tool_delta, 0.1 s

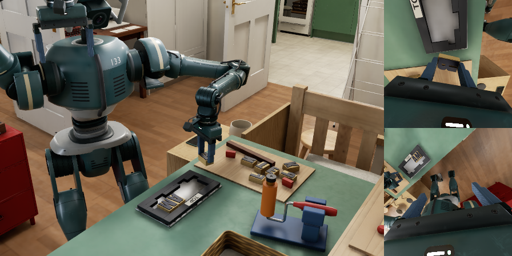R -316 299 1022, 0 100 0, -88 0 -47, 110. L 53 693 1197, 0 100 -1, -51 1 86, 49. Base. Camera 1627, 0 44 90, 100 -1 0

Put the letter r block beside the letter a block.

R500500500 L556471502501501481490 B500500500
